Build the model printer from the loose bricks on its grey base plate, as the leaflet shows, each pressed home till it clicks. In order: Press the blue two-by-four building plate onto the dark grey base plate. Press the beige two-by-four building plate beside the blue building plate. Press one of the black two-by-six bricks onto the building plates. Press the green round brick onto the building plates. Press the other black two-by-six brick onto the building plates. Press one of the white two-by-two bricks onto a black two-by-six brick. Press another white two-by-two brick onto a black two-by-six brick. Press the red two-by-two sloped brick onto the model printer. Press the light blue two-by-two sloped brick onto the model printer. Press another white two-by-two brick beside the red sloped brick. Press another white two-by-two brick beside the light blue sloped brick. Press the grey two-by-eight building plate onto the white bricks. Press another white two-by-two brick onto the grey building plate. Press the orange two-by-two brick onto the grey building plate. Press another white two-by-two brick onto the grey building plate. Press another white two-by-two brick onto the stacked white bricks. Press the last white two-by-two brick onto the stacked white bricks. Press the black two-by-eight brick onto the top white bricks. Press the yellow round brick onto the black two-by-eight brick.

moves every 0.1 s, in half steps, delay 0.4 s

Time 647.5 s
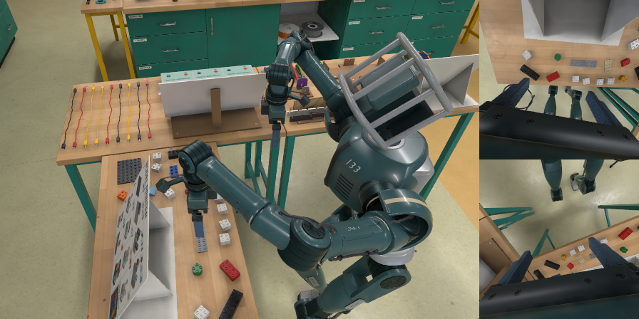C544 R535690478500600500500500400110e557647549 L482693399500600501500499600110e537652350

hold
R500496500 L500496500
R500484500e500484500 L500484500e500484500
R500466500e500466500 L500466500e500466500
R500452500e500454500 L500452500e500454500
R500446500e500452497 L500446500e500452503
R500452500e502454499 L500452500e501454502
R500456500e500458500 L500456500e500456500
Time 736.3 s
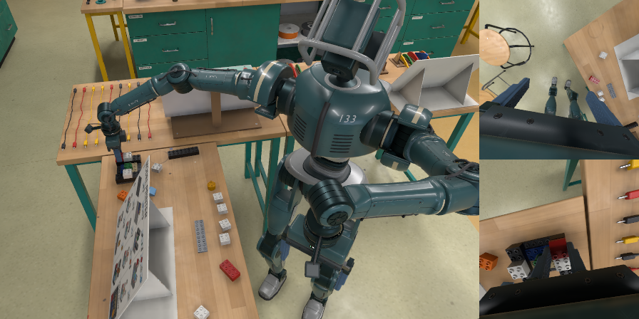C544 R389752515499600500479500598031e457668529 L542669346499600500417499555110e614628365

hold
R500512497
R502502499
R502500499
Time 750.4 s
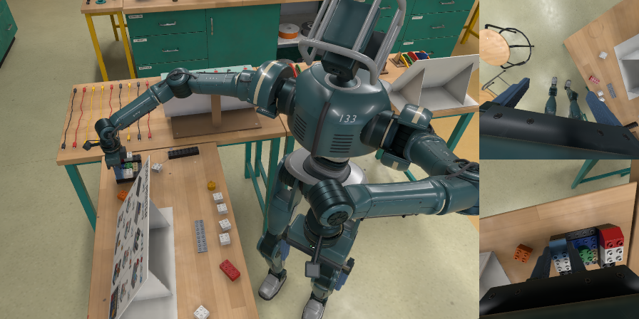C544 R394752492499600500478500597031e457671526 L543669346499600500417499555110e614628365

R499510498
R499500498
R499498498
hold
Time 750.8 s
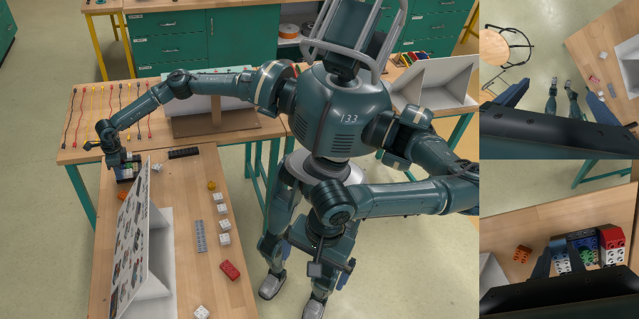C544 R394753492499600500478500597031e456672525 L543669346499600500417499555110e614628365

R502498499
hold
hold
R500500500500502500510
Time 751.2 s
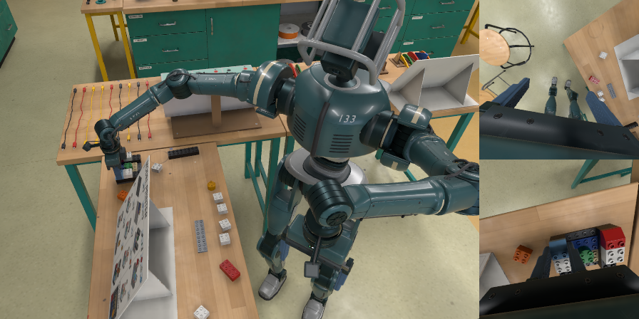C544 R394753492499600500477500597031e456671525 L542669346499600500417499555110e614628365

hold
hold
hold
R500496500
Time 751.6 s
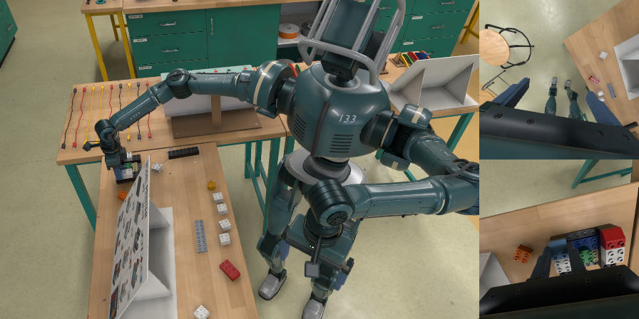C544 R394752492499600500478500597031e456671525 L542669346499600500417499555110e614628365

R500482500
R504464502500502500500
R525456514500514500500
R553456528502528499500
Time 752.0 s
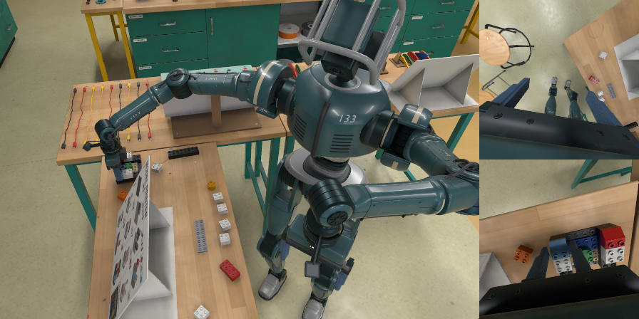C544 R394752492499600500478500598041e456671525 L542669346499600500417499555110e614628365

R573474538502536499500
R581492539500538500505
R584510539499538498500
R581522539499538498500
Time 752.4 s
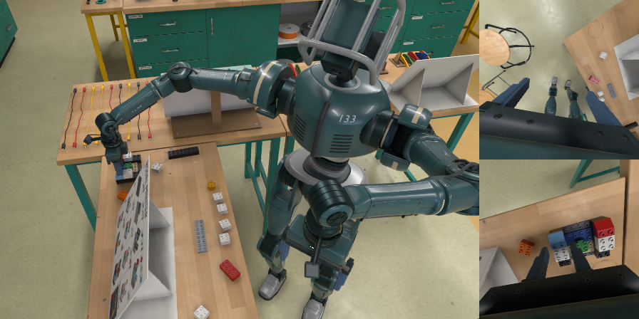C544 R397745493499600500485500599041e458667530 L542669346499600500417499555110e614628365

R576532535499536498500e528468534
R564536529499534498500
R543532521500526500500
R525526514502516499500
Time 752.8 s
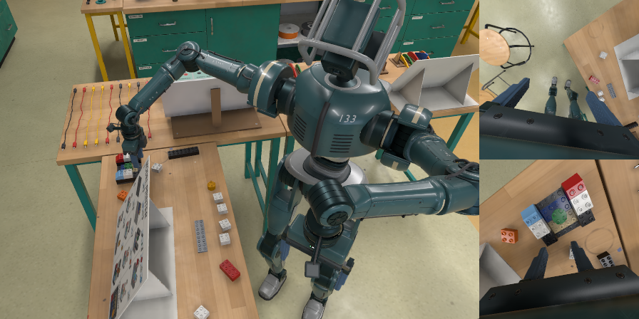C544 R414744501499600500512500599046e465655544 L542669346499600500417499555110e614628365

R511516504
hold
hold
hold
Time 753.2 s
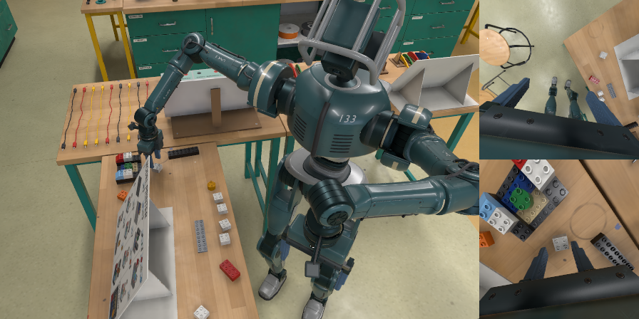C544 R426751507499600500533500594046e469650549 L543669346499600500417499555110e614628365

R497514500500498500500
R497528500
R497532500500498500500
R500526500
R500516500
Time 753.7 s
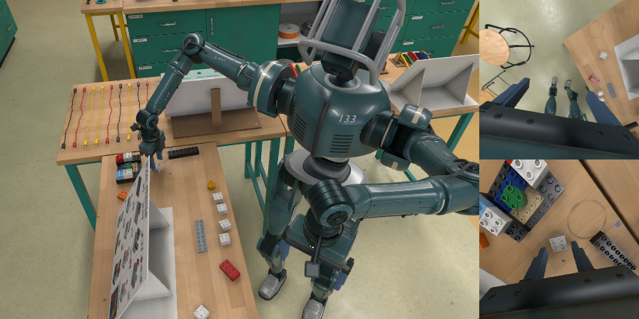C544 R427752507500600500535500594046e469650548 L542669346499600500417499555110e614628365

R500506500
R500502500
R500502500500500500460
R500500500500500500460
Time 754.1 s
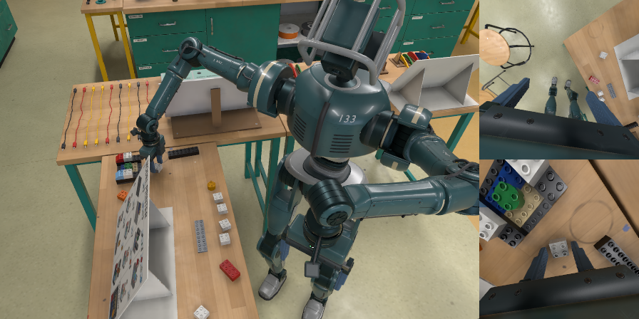C544 R427758507500600500534500594046e467653546 L542669346499600500417499555110e614628365

R500500500500500500460
R500500500500500500466
hold
hold
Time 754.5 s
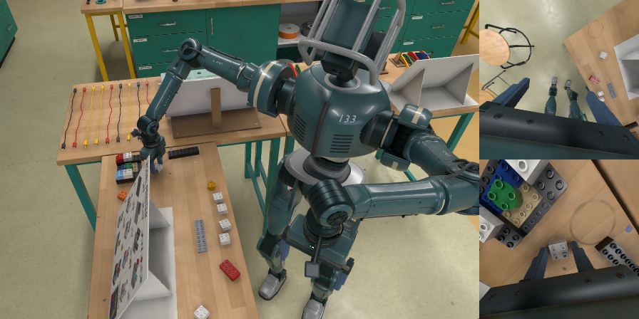C544 R427759507500600500534500594039e467653546 L542669346499600500417499555110e614628365

R500498500
R496486501500496500500
R488470504500490500500
R472456509500480500500
R454448515500470500500
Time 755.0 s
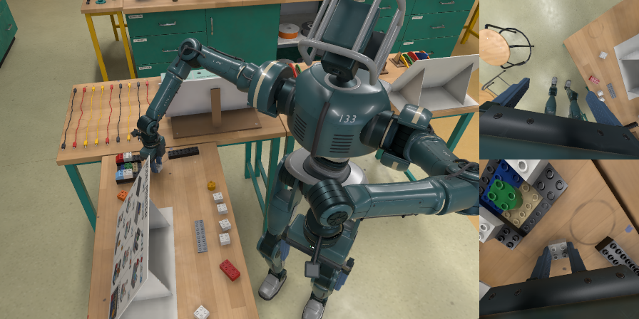C544 R427759507500600500534500594031e467653546 L542669346499600500417499555110e614628365

R439450518499466498500
R433456520499464498500
R428466521500464500500
R428474521500464500500
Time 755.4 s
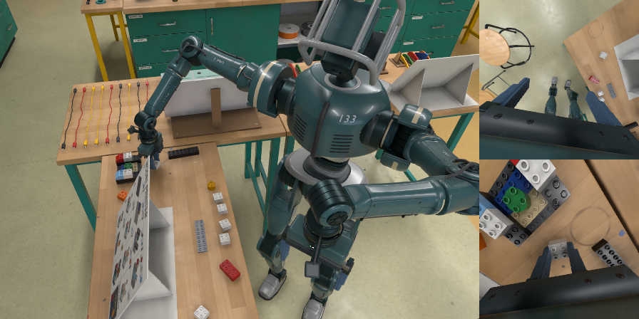C544 R424753508500600500526500596031e468651547 L543669346499600500417499555110e614628365

R431490521498466501500
R437504519498470501500
R455514513501478502500
R478518507501488502500
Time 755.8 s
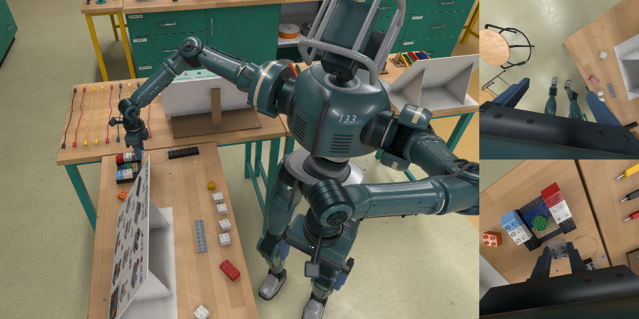C544 R410744512501600500501500600031e467653546 L542669346499600500417499555110e614628365

R492514503501494502500
hold
hold
hold
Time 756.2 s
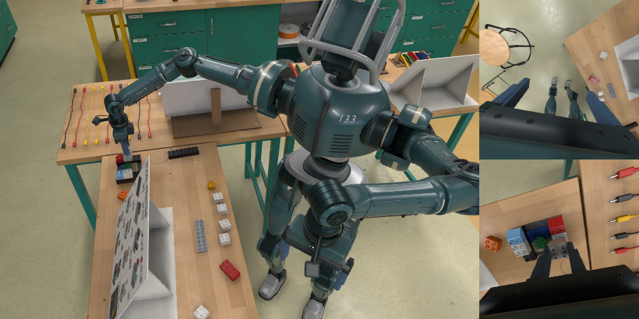C544 R397744516501600500480501598031e462660540 L542669346499600500417499555110e614628365

R501502502
R504506502501502502500
R504508502
R500506500
R499502498
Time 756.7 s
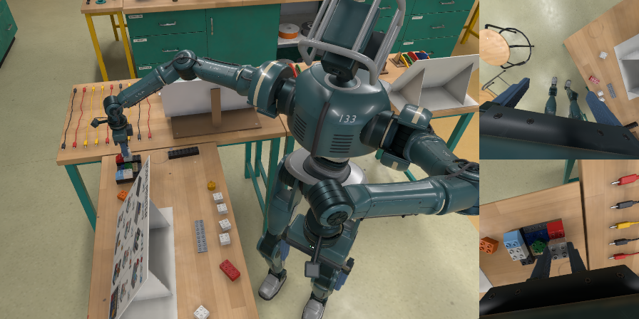C544 R396746517500600500477500597031e462661539 L542669346499600500417499555110e614628365

R499502496
R500502497
R503502500
R502510503
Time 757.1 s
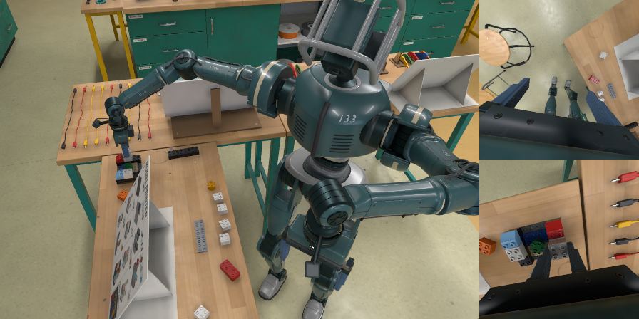C544 R397747517500600501478499598031e462661539 L543669346499600500417499555110e614628365

R500518503
R498524501500500500500
R498528501
hold
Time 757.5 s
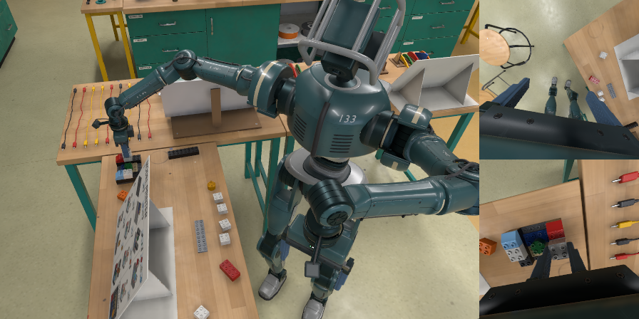C544 R397747517499600501478499598031e462661539 L542669346499600500417499555110e614628365

hold
R498512501
R498502501
R500500503
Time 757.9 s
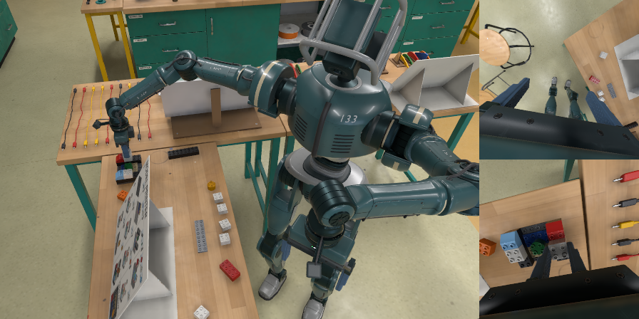C544 R397748517498600500478500598031e462661539 L543669346499600500417499555110e614628365

R501500502
hold
hold
R500500500502500499510
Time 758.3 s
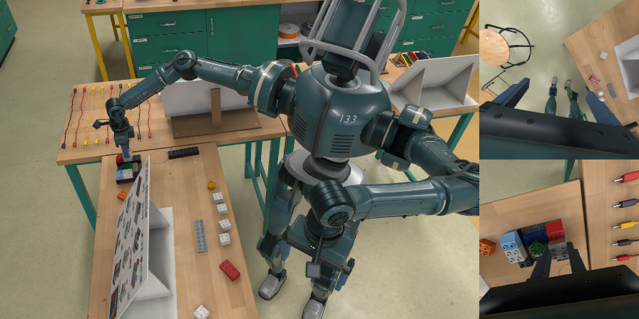C544 R397748517499600500478500598031e462661539 L543669346499600500417499555110e614628365

hold
R500500500500500500500
R500500500
R500496500
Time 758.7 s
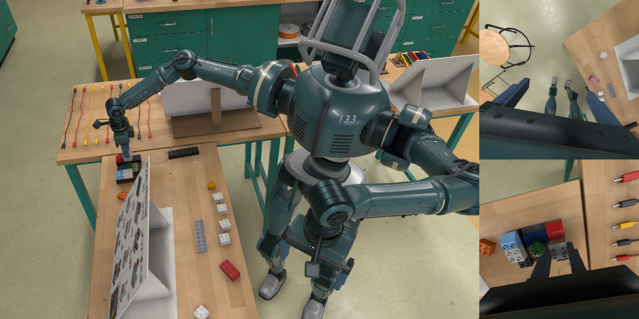C544 R397748517499600500478500598031e462661539 L542669346499600500417499555110e614628365

R500482500
R506468501500498500500
R538464504500488500500
R574468502500476500500
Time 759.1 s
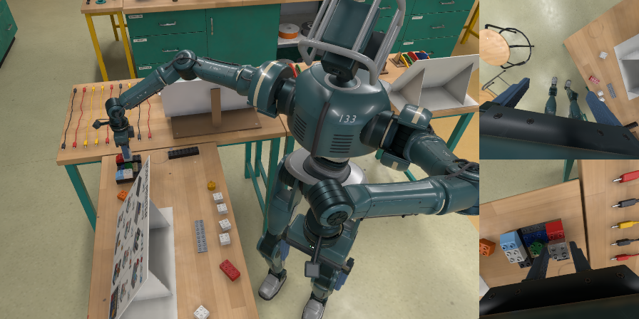C544 R397748517499600500478499598041e462661539 L542669346499600500417499555110e614628365

R598476494500470500500e547444557
R604484479500466500505
R603490463500466500500
R599494456502466499500
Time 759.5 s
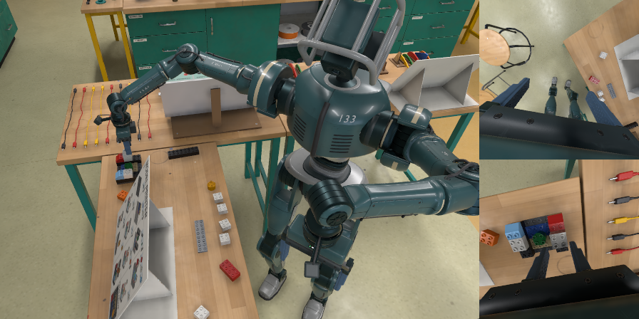C544 R404741517499600500470499595041e467653546 L542669346499600500417499555110e614628365

R596496448500466497500
R595498444500466497500
R592500439500466500500e505498504
R589502436500466500500
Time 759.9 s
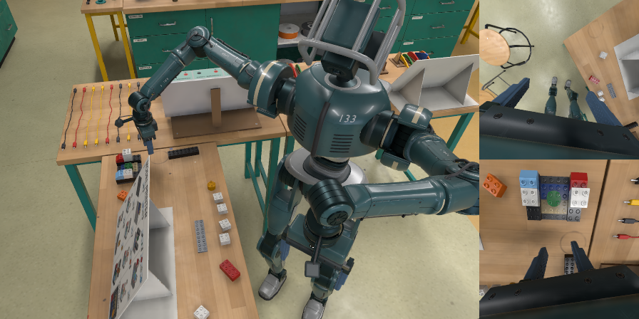C544 R423738512498600500451499587046e474646553 L542669346499600500417499555110e614628365

R587504433499468498500
R586506431500468497500
R581506427502466499500
R579508426500466500500
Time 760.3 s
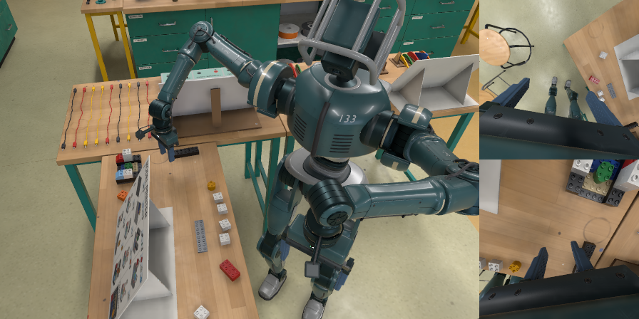C544 R443738500499600500431499572046e476642554 L542669346499600500417499555110e614628365

R578508424500468500500
R576508421500468500500
R573510418499466498500
R569512416499466498500
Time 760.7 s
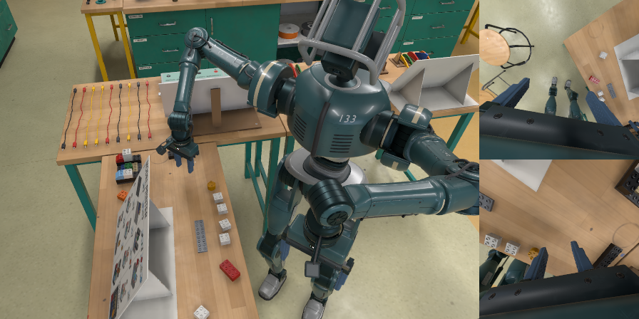C544 R461739485499600500415499553046e472646551 L542669346499600500417499555110e614628365

R567514413502468499500
R564516412502468499500e468586394
R559518409500466500500e478576387
R555518407500466500500
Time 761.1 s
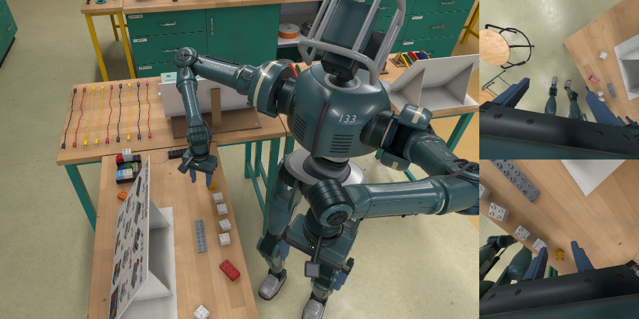C544 R477740468500600499405500531046e462659540 L542669346499600500417499555110e614628365

R547522403499468498500
R539526401499468498500
R525526409500470500500
R514526422500474500500
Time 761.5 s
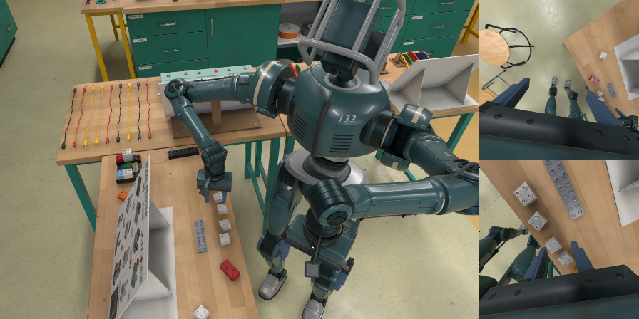C544 R490744449500600500400500507046e456677519 L542669346499600500417499555110e614628365

R501520444499482498500
R496514465499488498500
R496506485
R499502496
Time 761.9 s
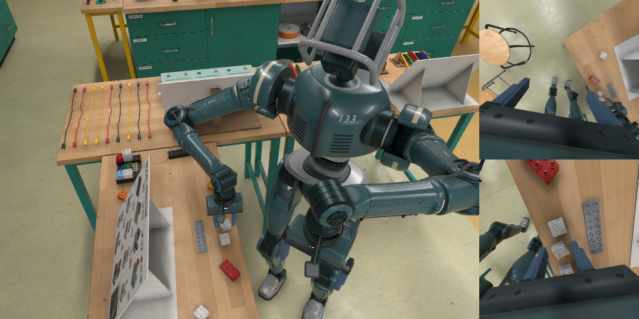C544 R497749430500600500401500484046e457689496 L542669346499600500417499555110e614628365

hold
hold
R500514503500498500500
R501530504
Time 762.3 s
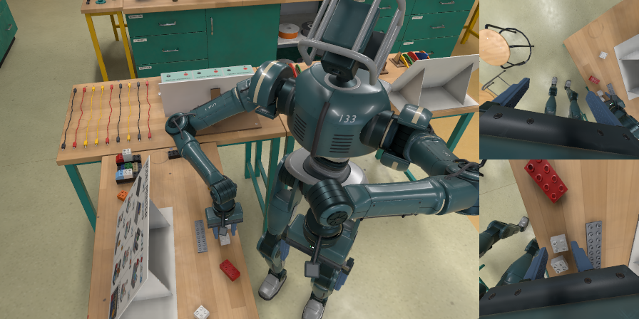C544 R497752423500600500403500477046e459691488 L542669346499600500417499555110e614628365

R500532503500498500500
R500524500
R500514500
R500508500
hold
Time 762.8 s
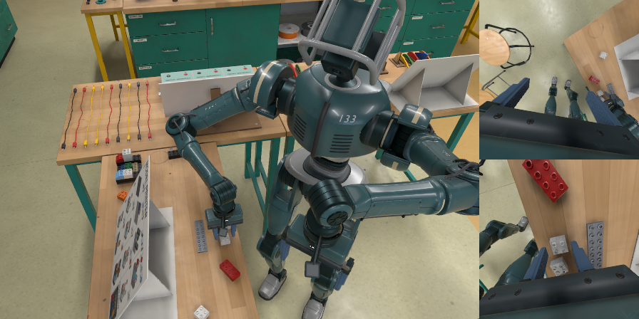C544 R497754424500600500403500476046e459692489 L542669346499600500417499555110e614628365

hold
R500500500500500500460
R500500500500500500460
R500500500500500500460
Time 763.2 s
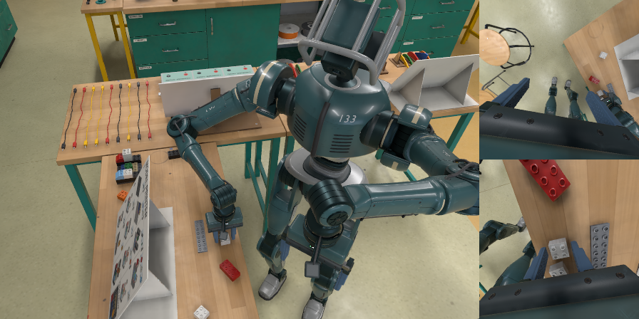C544 R497758424500600500403500476046e460693489 L542669346499600500417499555110e614628365

R500500500500500500467
hold
hold
R501498502
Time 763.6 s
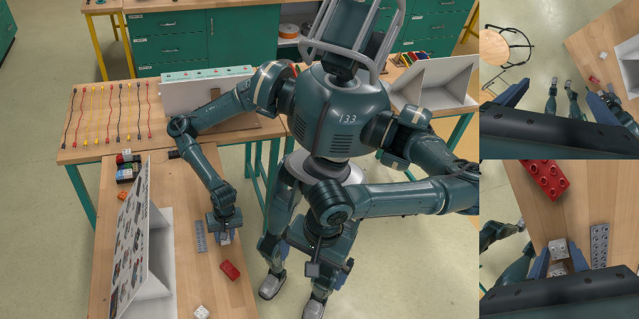C544 R496758424500600500403500476034e460693489 L542669346499600500417499555110e614628365

R501482504
R497462510
R491434522
R484414535
R473404548
